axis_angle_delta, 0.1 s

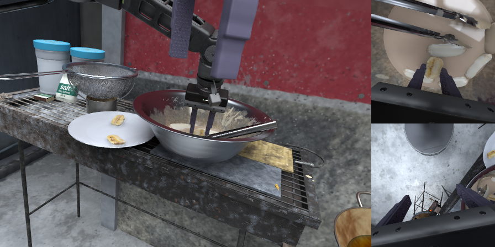R 459 -55 1153, 0 0 -100, 0 100 0, 110. L 662 259 902, 16 30 -94, -87 49 1, 35. Camera 337 -301 1179, 41 83 -38, 91 -38 14

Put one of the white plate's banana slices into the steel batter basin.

right position: 0.0 0.0 0.0
left position: 0.4 0.0 -1.3; rotation: -0.25 -0.64 0.72 2.0; gripper: 4.4
